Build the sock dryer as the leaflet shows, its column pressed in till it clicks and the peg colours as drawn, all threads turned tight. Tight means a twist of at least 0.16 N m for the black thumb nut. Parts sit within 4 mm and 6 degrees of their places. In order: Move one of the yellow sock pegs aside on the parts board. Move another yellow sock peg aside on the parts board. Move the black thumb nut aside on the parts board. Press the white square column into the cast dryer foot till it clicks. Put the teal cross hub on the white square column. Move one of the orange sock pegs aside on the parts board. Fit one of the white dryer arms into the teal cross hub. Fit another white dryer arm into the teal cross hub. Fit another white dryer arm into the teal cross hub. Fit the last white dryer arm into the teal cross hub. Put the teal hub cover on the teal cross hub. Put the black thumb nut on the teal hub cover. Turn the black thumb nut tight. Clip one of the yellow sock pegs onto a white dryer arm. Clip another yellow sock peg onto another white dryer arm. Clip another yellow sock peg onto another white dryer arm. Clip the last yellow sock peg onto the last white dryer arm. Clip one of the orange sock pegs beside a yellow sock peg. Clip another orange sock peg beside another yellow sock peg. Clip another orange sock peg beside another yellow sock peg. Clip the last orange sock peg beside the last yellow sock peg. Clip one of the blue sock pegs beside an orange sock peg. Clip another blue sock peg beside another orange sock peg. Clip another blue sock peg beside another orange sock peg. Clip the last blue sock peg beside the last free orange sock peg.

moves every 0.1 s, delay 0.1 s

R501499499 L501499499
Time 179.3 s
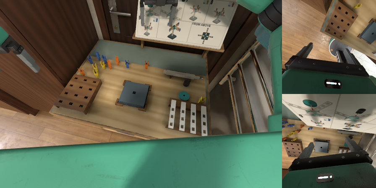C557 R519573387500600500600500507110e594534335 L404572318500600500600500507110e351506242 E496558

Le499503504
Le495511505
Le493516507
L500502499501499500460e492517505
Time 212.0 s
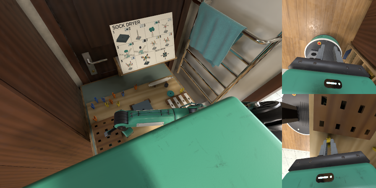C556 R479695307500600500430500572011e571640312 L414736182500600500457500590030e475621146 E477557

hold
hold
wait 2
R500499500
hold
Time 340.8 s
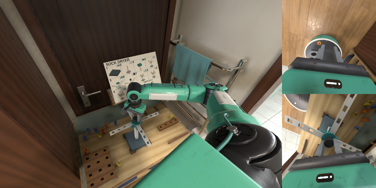C541 R494651364501600499415501552031e585595357 L429741158500600500436500577030e498626139 E462542

R501500499500559499500
R500500499499559499500
R501500499499558500500
R501500499499559500500
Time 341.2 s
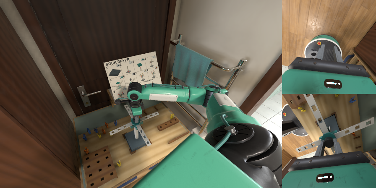C541 R494651364500600500484501599031e586598356 L429740158500600500436500577030e498626139 E462542

R501500499499559500500
R501500499498558500500
R501500499498558500500
R501500499498559500500
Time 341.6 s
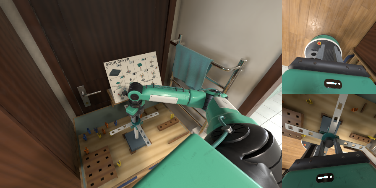C541 R494651364499600500565501576031e586602353 L429741158500600500436500577030e498626139 E462542

R501500499499559500500
R501500499499558500500e499509494
R501500499499558500500
R501500499499559500500
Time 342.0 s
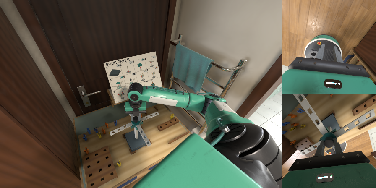C541 R494651364499600500600501499031e585607351 L429741158500600500436500577030e498626139 E462542

R501500499500558500500
R501500499500558500500
R501500499499556500500
R501500499499548499500e495513493
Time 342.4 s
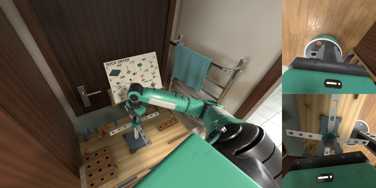C541 R494651364499600501565502424031e584614347 L429741158500600500436500577030e498626139 E462542

R501500499500536499500
R501500498500520499500
hold
R501500499499501500500
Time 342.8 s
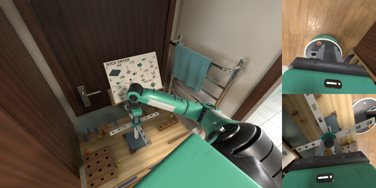C541 R494651364499600502526502404031e582618345 L429741158500600500436500577030e498626139 E462542

hold
hold
R501500498500499499511
hold
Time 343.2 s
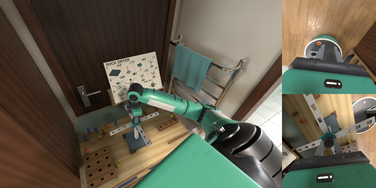C541 R494651364499600501526502403031e582618345 L429741158500600500436500577030e498626139 E462542

hold
hold
R500498499500498500500
R500499499500487500500
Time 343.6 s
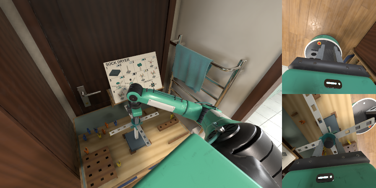C541 R494652364500600501526501404042e582618345 L429741158500600500436500577030e498626139 E462542

R500499499500474501500
R500499499500460501500
R500499499500449500500
R500498499501445500500
